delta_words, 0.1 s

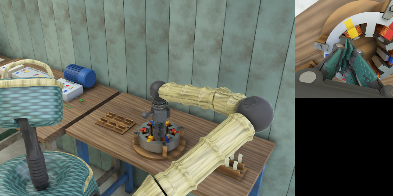R 45 903 1238, 0 100 0, -19 0 98, 1. Camera 1007, 0 50 87, 100 1 0

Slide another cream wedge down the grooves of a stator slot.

R right 1 tipaway 0 open 10
